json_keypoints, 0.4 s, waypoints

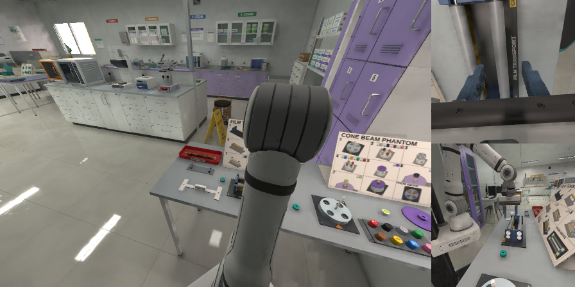R 303 -304 104, 1 0 -100, -68 73 -1, 52. Base. Camera 0 105 638, 72 -42 -55, -51 -86 0
{"arm": {"points": [301.9, -303.7, 224.2, 327.2, -330.2, 104.5, 278.2, -277.9, 104.0]}, "base": [0.0, 0.0, 0.000]}

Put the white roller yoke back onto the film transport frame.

{"arm": {"points": [401.0, -191.2, 236.7, 426.6, -217.4, 116.9, 377.5, -165.1, 116.4]}}
